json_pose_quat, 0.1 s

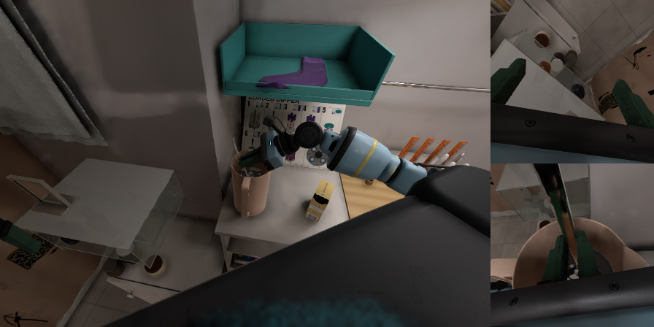R 484 -179 226, 36 76 -54, 91 -40 4, 12. L 368 348 280, 0 0 -100, 0 100 0, 110. Base. Camera 90 -30 642, 65 -26 -71, -37 -93 0
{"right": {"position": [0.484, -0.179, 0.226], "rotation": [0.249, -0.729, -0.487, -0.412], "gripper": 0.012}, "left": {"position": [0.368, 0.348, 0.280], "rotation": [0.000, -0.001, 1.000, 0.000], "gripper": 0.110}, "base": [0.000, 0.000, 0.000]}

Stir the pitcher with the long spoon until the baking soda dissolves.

{"right": {"position": [0.476, -0.175, 0.227], "rotation": [0.275, -0.734, -0.476, -0.398], "gripper": 0.000}, "left": {"position": [0.368, 0.348, 0.281]}}
